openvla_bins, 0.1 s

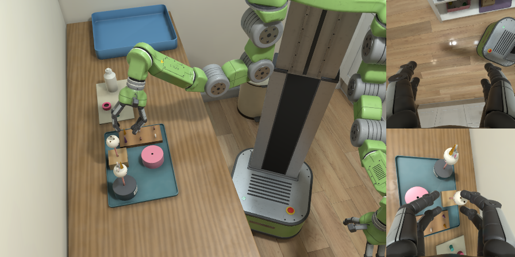R -233 -4 1200, -27 89 36, -93 -14 -34, 39, tips 18 -28 147, 18 27 147, -18 27 147, -18 -27 147. L 527 365 1092, -5 66 75, -5 -75 66, 126, tips 18 74 147, 18 -74 147, -18 -74 147, -18 74 147. Base. Camera 1106, 0 -65 -76

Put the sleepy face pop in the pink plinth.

125 127 127 129 129 130 131 128 128 128 128 128 128 128 128 128 128 128 128 128 128 128 128 128 128 255 128 128 128 128 128 128 128 128 128 128 128 128 128 128 128
